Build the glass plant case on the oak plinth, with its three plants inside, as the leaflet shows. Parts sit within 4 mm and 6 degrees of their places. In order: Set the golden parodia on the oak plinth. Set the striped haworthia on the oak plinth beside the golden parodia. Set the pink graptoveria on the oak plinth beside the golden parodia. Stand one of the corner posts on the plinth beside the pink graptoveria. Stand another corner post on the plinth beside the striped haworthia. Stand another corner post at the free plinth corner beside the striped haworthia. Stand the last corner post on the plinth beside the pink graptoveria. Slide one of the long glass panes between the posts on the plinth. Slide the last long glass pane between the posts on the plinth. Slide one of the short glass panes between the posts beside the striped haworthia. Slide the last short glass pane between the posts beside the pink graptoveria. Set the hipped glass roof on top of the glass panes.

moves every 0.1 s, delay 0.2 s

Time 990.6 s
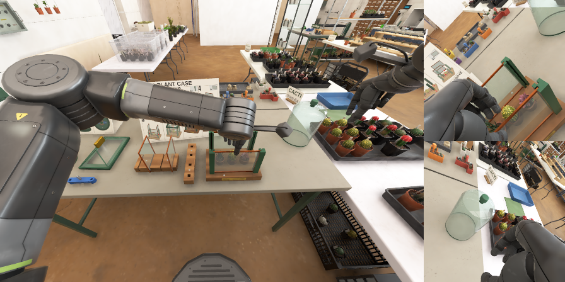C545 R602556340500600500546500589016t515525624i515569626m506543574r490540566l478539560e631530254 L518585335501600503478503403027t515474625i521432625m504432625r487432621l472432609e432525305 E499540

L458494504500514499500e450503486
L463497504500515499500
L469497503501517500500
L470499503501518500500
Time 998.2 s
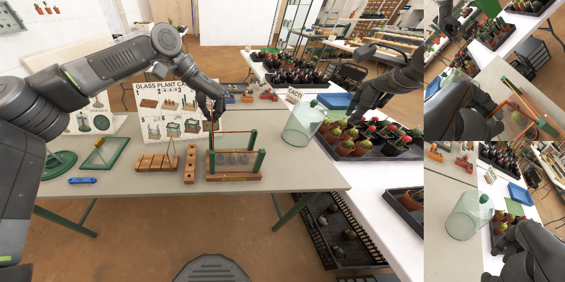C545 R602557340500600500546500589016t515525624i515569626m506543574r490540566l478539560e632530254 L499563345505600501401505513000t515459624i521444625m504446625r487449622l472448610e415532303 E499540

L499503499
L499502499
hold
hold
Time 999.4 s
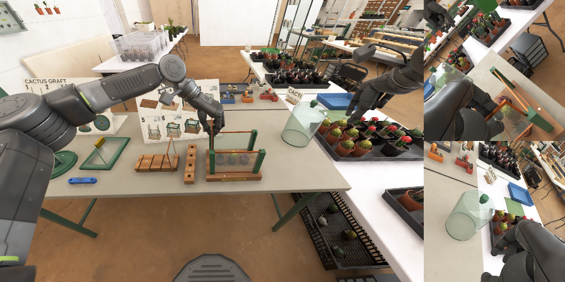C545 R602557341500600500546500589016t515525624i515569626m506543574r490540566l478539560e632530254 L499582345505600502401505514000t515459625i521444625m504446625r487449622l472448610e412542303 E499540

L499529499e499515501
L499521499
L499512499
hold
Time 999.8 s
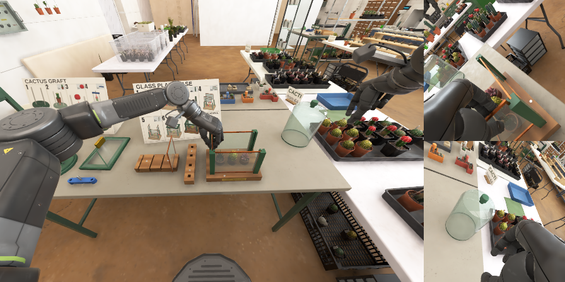C545 R602557340500600500546500589016t515525624i515569626m506543574r490540566l478539560e632530254 L499596344505600502401505514000t515459625i521444625m504446625r487449622l472448610e412548304 E499540

L499500498
hold
L499499499
Lt499492498i500505499
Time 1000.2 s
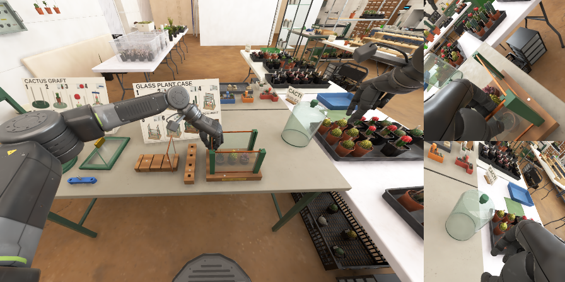C545 R602557340500600500546500589016t515525624i515569626m506543574r490540566l478539560e632530254 L499597345505600502401505514000t515459625i521444625m504446625r487449622l472448610e411549304 E499540

L499500499t500497499i500502500m500501500r500501500
Lt500501500i500499500m500499500r500499500l500499500
Lt500501500m500498500r500498500l500498500
Lt500502500i500498500m500497500r500497500l500497500
L499499499t500502500i500497500m500497500r500497500l500497500
L499497499t500507499i500494499m500495500r500493500l500494500
L499489499t500512499i500490499m500490500r501492499l500489500
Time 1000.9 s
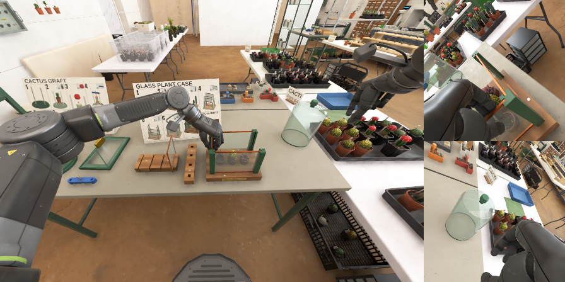C545 R602557340500600500546500589016t515525624i515569626m506543574r490540566l478539560e632530254 L499597345505600502401505514003t515461625i521442626m504444625r487447622l472446609e411549304 E499540

L499481499t500512500i500490500m500490501r500488500l500487500
L499473499i500495500m500493500r500490500l500490500
L497469499l500493500e501483499
L484473500t500501500
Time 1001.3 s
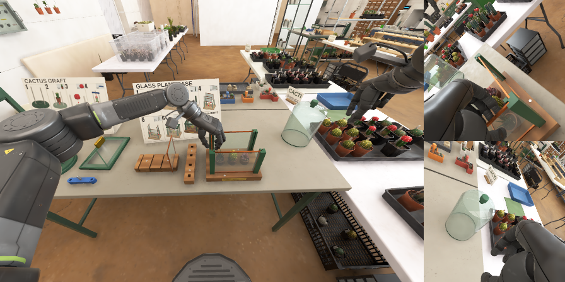C545 R602557340500600500546500589016t515525624i515569626m506543574r490540566l478539560e632530254 L499592344505600502401505514025t515473625i521432625m504433625r488436621l472434610e411546303 E499540

L468481501499499501500
L456493502
L452502502e472504485
L451510502499499501500e473505484
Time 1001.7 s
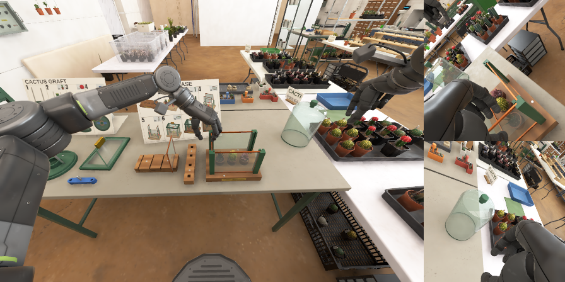C545 R602557340500600500546500589016t515525624i515569626m506543574r490540566l478539560e632530254 L490583345504600501401504513028t515474625i521432625m504432625r488431621l472429610e404543300 E499540

L452512502e476507485
L455513502499499501500e478508484
L458513501e482508487
L467510501500499501500e487505490
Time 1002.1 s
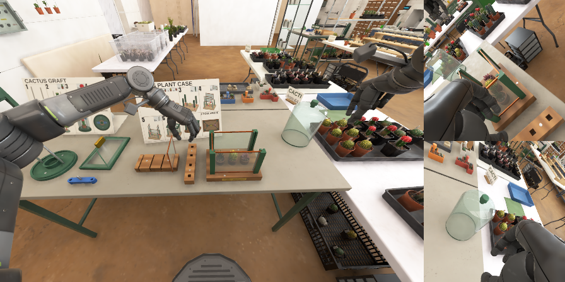C545 R603557340500600500546500589016t515525624i515569626m506543574r490540566l478539560e632530254 L469587346503600501401503512028t515475625i521432625m504432625r488431621l472429610e394546292 E499540

L478508500
L489502500500500501500
hold
hold
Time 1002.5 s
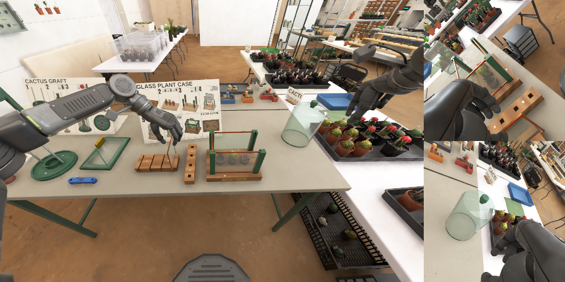C545 R603557341500600500546500589016t515525624i515569626m506543574r490540566l478539560e632530254 L457592347503600500401503511028t515475625i521432625m504432625r488431621l472429610e389548289 E499540

L500499499
L499500499t500496499i500501500m500502500r500502500l500503500
L499505499t500494499i500504500m500504500r500505500l500505500
L500511499t500495500m500504500l500505500
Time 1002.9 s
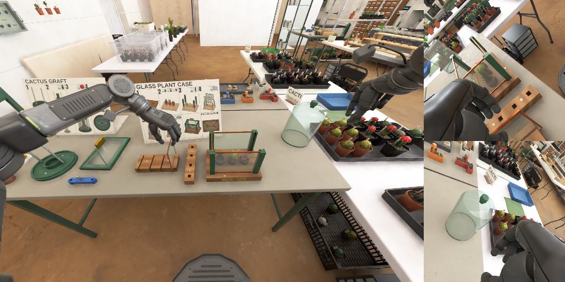C545 R603557341500600500546500589016t515525624i515569626m506543574r490540566l478539560e632530254 L457592347502600500401502511028t515474625i521432625m504432625r488431621l472429610e389548289 E499540

L500517499t500497500i500504500m500504500r500505500l500506500
L500521499t500497500i500504500m500504500r500505500l500506500
L500519499t500497500i500504500m500504500r500505500l500506500
L499513499t500497500i500504500m500505500r500505500l500506500
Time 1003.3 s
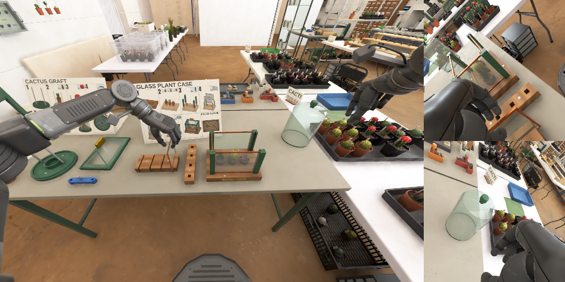C545 R603557341500600500546500589016t515525624i515569626m506543574r490540566l478539560e632530254 L457598347502600500401502511018t515469624i521436625m504437625r488437621l472436610e389552289 E499540

L499505499t499497500i500504500m500505500r500505500l500506500
L499501499t499496500i500504500m500505500r500505500l501506500
Lt500496500i500504500m500505500r500505500
Lt500496500i500504500m500505500r500505500
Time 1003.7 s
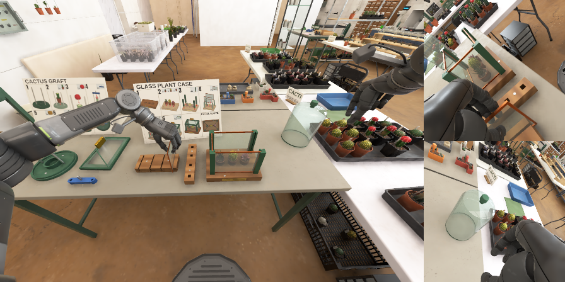C545 R603557341500600500546500589016t515525624i515569626m506543574r490540566l478539560e632530254 L457603347502600500401502511008t515465624i521441625m504443625r488444622l472444610e389553289 E499540

Lt500496500i500504500m500505500r500503500
Li500505500
Li500501499m501500499r500503500l500503500
Lt501493498i499502499m501501499
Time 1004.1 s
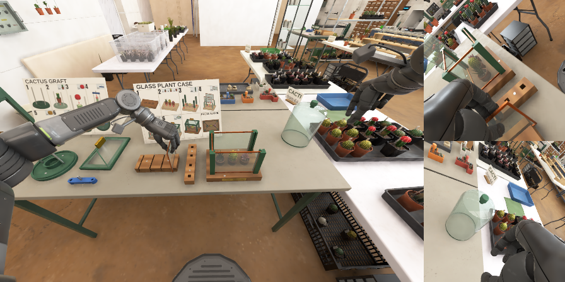C545 R603557341500600500546500589016t515525624i515569626m506543574r490540566l478539560e632530254 L457603347502600500401502511000t515462625i521445626m503448626r488449622l473447610e389554289 E499540

L499498499t501489496i499503498m500502499r500502500
L499489499i499504498r500502499
L500478499t501490496i500506498m500504498l500501499e500488500
L505469499r501503499e503484503
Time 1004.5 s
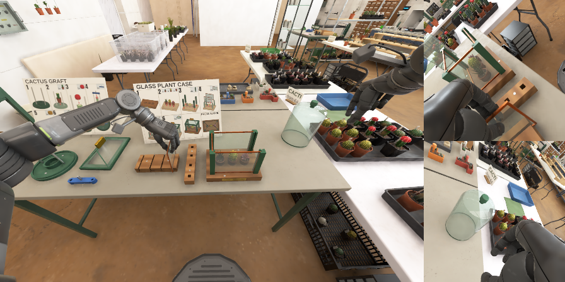C545 R603557341500600500546500589016t515525624i515569626m506543574r490540566l478539560e632530254 L457602347502600500401502511000t515460624i521445625m504448626r487450622l473449610e389553289 E499540

L511463498e506484505
L520459498e511482508
L528456499500500499500e516480511
L532456499e520478512
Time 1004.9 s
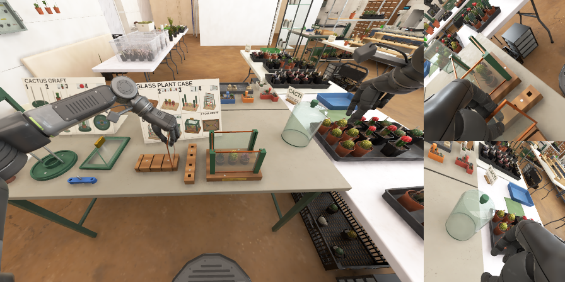C545 R603557340500600500546500589016t515525624i515569626m506543574r490540566l478539560e632530254 L460588346502600500401502511000t516461624i521445625m504449625r488452622l473450609e392545291 E499540

L533456498
L536459498500501499500
L541465498
L545471498e534481513
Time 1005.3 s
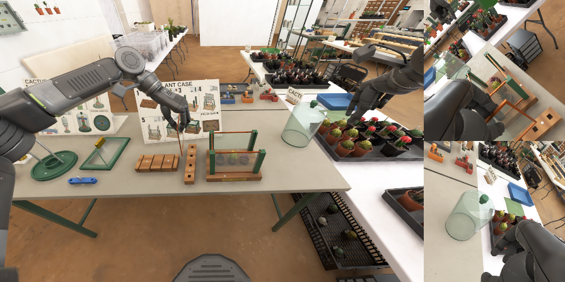C545 R603557341500600500546500589016t515525624i515569626m506543574r490540566l478539560e632530254 L474571347503600500401503511000t516461624i521445625m504449625r488452622l473450609e401537297 E499540

L548476498e535481511
L550483498501500499500
L552489498
L552492498
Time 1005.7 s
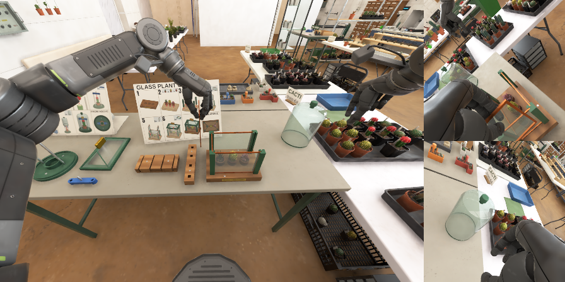C545 R602557341500600500546500589016t515525624i515569626m506543574r490540566l478539560e632530254 L495559347503600499401503512000t516461624i521445625m504449625r488452622l473450609e417530303 E499540

L553495498e546494508
L553497498501500499500e547493505
L553498497e549497503
L553498498501500498500e552500501
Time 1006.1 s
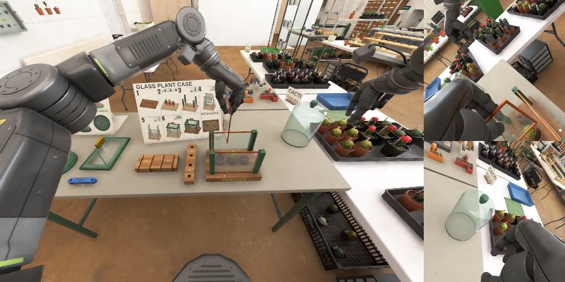C545 R602557340500600500546500589016t515525624i515569626m506543574r490540566l478539560e632530254 L518556346504600499401504512000t516461624i521445625m504449625r488452622l473450609e437527306 E499540

L549499498e551499497
L535504498
L519511498
L505513499t499490497m500502500r500501499
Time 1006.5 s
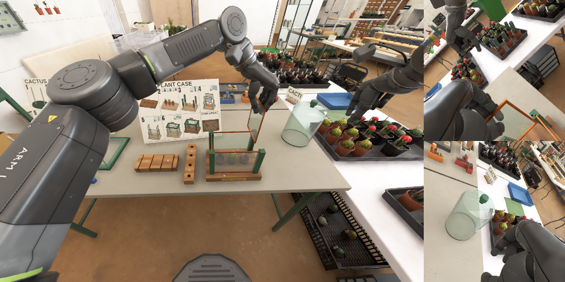C545 R602557340500600500546500589016t515525624i515569626m506543574r490540566l478539560e631530254 L541556346505600500401505512000t516461624i521445625m504449625r488452622l473450609e456527306 E499540

L500510499
L498505499
L499501498
hold
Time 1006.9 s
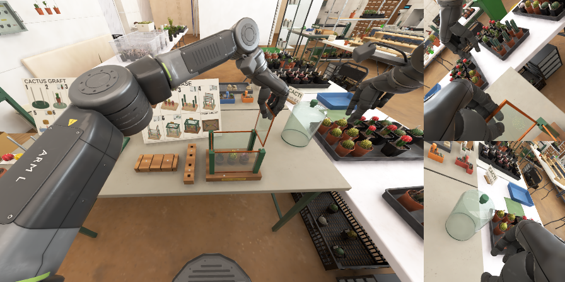C545 R602556340500600500546500589016t515525624i515569626m506543574r490540566l478539560e632530254 L544562346505600500401505512000t515461624i521445625m504448626r488452622l473450609e457530307 E499540

hold
hold
hold
L498498499
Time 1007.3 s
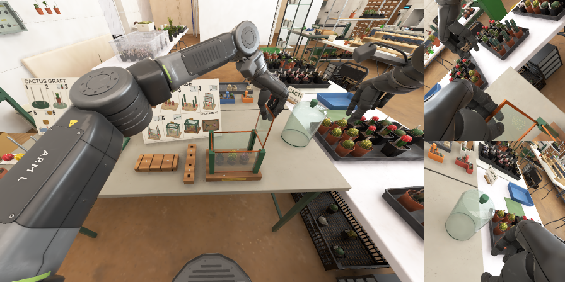C545 R602557340500600500546500589016t515525624i515569626m506543574r490540566l478539560e631530254 L544562346505600500401505512000t515461624i521445625m504448626r488452622l473450609e456530307 E499540

L498498499
L498498499
hold
hold
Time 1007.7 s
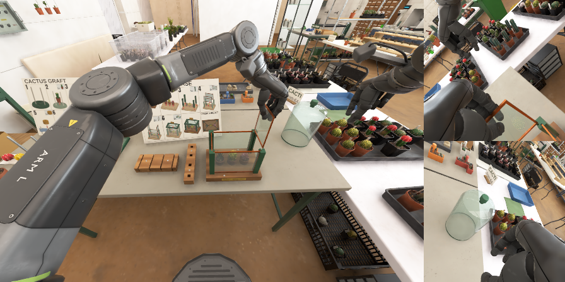C545 R602557340500600500546500589016t515525624i515569626m506543574r490540566l478539560e632530254 L544562346505600500401505512000t515461624i521445625m504448626r488452622l473450609e456530307 E499540

L499499499500502500500m501503498r500501500
L499500499501504500500
L500502499501504499500
L500502499501503499500
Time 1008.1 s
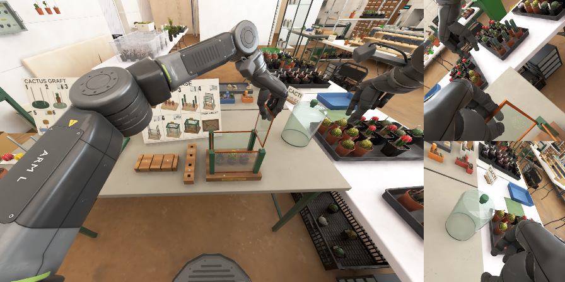C545 R602557340500600500546500589016t515525624i515569626m506543574r490540566l478539560e632530254 L544562346505600500401505514000t515461624i521445625m504449626r488451622l473450609e457530307 E499540

L499501499501502500500
hold
hold
hold
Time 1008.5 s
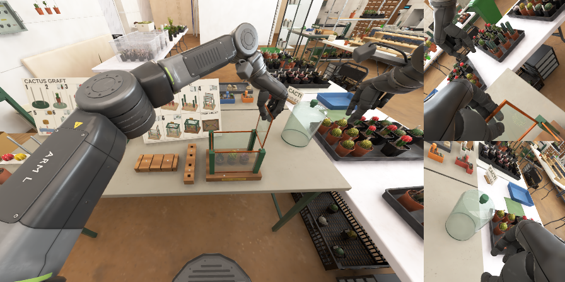C545 R602557340500600500546500589016t515525624i515569626m506543574r490540566l478539560e632530254 L544563347506600501402506518000t515461624i521445625m504448625r487451622l473450609e458531307 E499540

L499500498
L499502498501499500500
L499504499
L499504499
hold
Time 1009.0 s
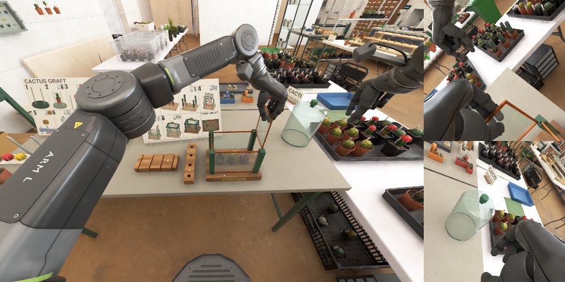C545 R602557340500600500546500589016t515525624i515569626m506543574r490540566l478539560e632530254 L544564346506600502402505517000t515461624i521445625m504448625r487451622l473450609e457531307 E499540

hold
hold
hold
L499507499
L499517499
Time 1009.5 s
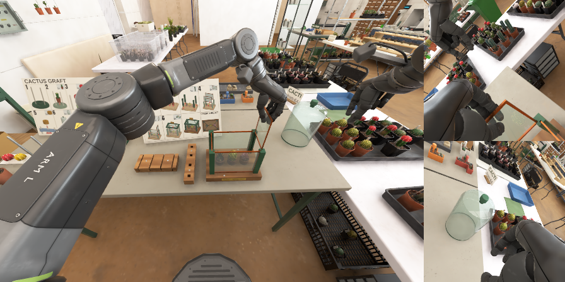C545 R602557340500600500546500589016t515525624i515569626m506543574r490540566l478539560e632530254 L544565347506600502402505517000t515461624i521445625m504448625r487451622l473450609e457532307 E499540

L498528499e495512503
L498536499
L498541499
L499542498
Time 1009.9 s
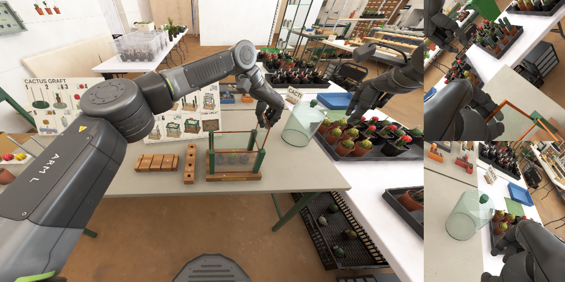C545 R602557341500600500546500589016t515525624i515569626m506543574r490540566l478539560e632530254 L544575347506600502402505517000t515461624i521445625m504448625r487451622l473450609e455538309 E499540

L499536498r500502499
L499530499e500515501
L499520499e502510501
L499511499e501506500
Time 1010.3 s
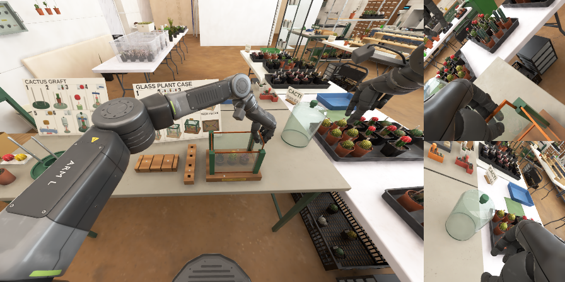C545 R602557340500600500546500589016t515525624i515569626m506543574r490540566l478539560e632530254 L544593347506600502402505517000t515461624i521445625m504448625r487452622l473450609e453547310 E499540

L499504499e502502500
hold
hold
hold
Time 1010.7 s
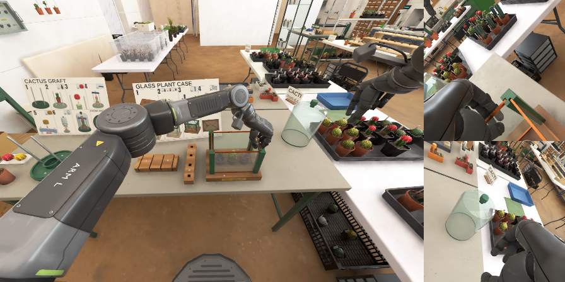C545 R602557340500600500546500589016t515525624i515569626m506543574r490540566l478539560e632530254 L544597347506600502402505517000t515461624i521445625m504449625r487452622l473450609e453548310 E499540

hold
Lt500493497i499504498m500502499
L499500499t500498500i500502500m500501500r500501500
Lt500501500i500499500m500499500r500499500
Lt500501500i500498500m500498500r500498500l500498500
L499499499t500501500i500498500m500498500r500497500l500497500
L499497499t500502500i500497500m500497500r500497500l500497500
L499488499t500505500i500495500m500493500r500493500l500494500
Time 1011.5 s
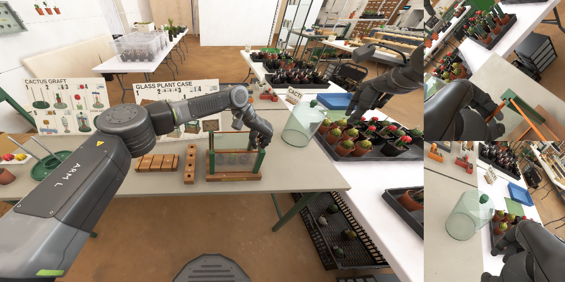C545 R602557340500600500546500589016t515525624i515569626m506543574r490540566l478539560e632530254 L544597347506600502402505517002t515462625i521444625m504447625r487451622l473449609e453548310 E499540

L499478498t500511500i500490500m500487500r500484500l499485500
L499470498500498500500t500512500i500489500m500486500l499486501
L496468499500496500500r501490500
L483473501500493500500r500493500l501492500e482480499
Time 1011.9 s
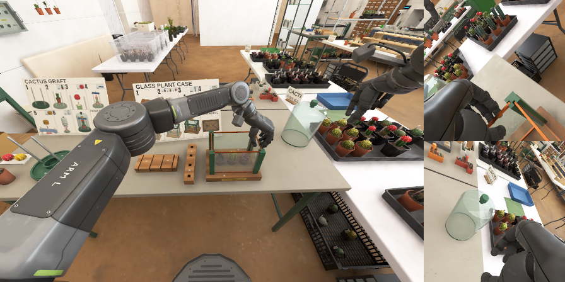C545 R602557340500600500546500589016t515525624i515569626m506543574r490540566l478539560e632530254 L544591346506600502402505517018t515470625i521436625m504437625r487439622l472438609e453544310 E499540

L470481503500490500500r500496500
L467490503500486499500
L472496502500482499500l500499500
L475497502500481500500
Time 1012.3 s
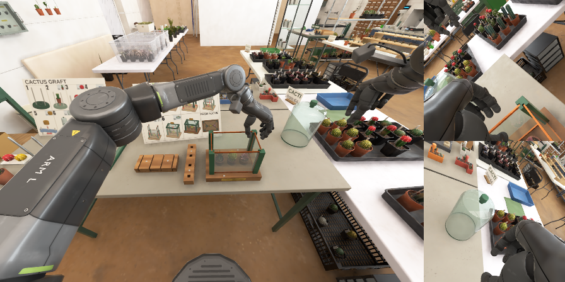C545 R602557341500600500546500589016t515525624i515569626m506543574r490540566l478539560e631530254 L536582348505600503400505504031t515476625i521430625m504430625r487430622l473428609e440537309 E499540

Re500501500 L473497502499481500500e473480492
L470498502499481500500e474477490
L466498503500481500500
L463498503500482500500
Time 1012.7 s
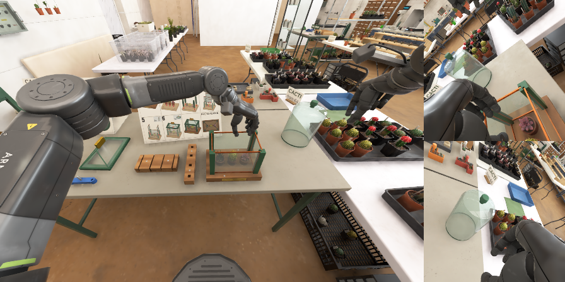C545 R602557340500600500546500589016t515525624i515569626m506543574r490540566l478539560e632530254 L524581349505600504403506476031t515477625i521430625m504430625r487430622l473428609e428529306 E499540

L462499504500482500500
L462499504500481500500
L462499503500481500500e480479483
L462499503499481500500
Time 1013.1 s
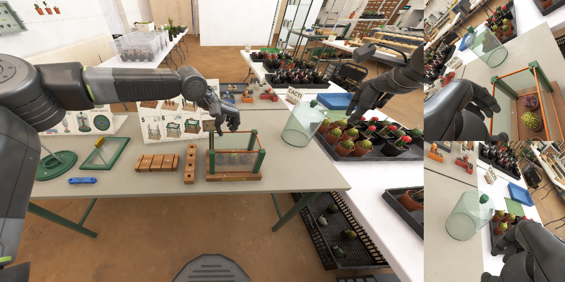C545 R602557340500600500546500589016t515525624i515569626m506543574r490540566l478539560e632530254 L509581351504600505414506450031t515477625i521430625m504430625r487430622l473428609e416521299 E499540

L461499504499481500500
L461501504500481501500
L462501504500481501500e486486484
L461501504500481500500
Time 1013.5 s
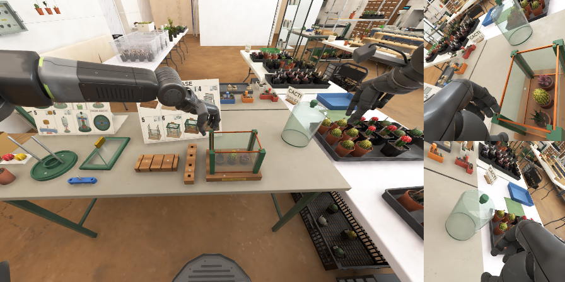C545 R602557340500600500546500589016t515525624i515569626m506543574r490540566l478539560e632530254 L492581353503600505432506427031t515477625i521430625m504430625r487430622l473428609e408515292 E499540

L462502504500481500500e483499488
L462503504500481500500e479507490
L462503504500481500500
L462503504500481500500
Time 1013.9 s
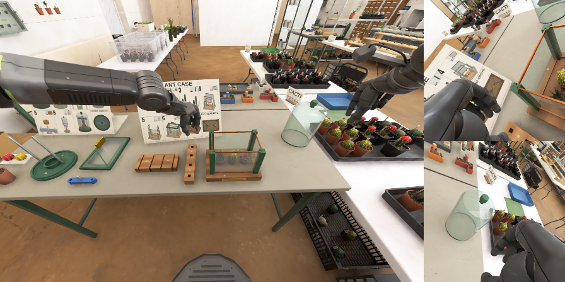C545 R602557340500600500546500589016t515525624i515569626m506543574r490540566l478539560e632530254 L476582354501600506455506411031t515477625i521430625m504430625r487430622l473428609e400514286 E499540

L462504503500482500500e484511493
L462505504500482500500e483513493
L462506504499481500500
L462506504499481500500
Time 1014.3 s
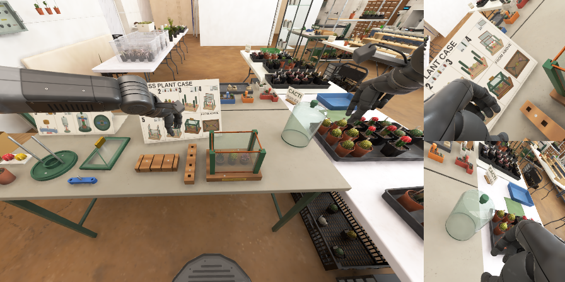C545 R603557341500600500546500589016t515525624i515569626m506543574r490540566l478539560e632530254 L459584356500600506482506402031t515477625i521430625m504430625r487430622l473428609e393518283 E499540

L462507504500481501500e487514495
L462507504500481501500
L462507504500481500500
L463507504501481500500
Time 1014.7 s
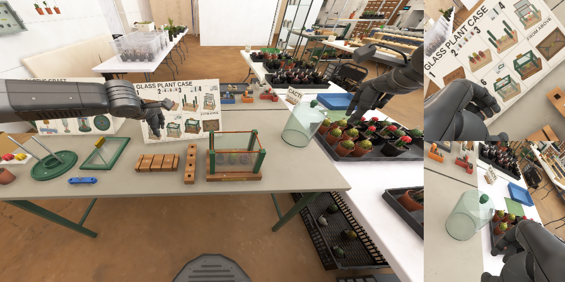C545 R603557340500600500546500589016t515525624i515569626m506543574r490540566l478539560e632530254 L443587358498600505511505401031t515477625i521430625m504430625r487430622l473428609e387522280 E499540

L463508504500481500500
L463507504500482500500e492512497
L462507504500481500500e493512498
L463507504500481500500
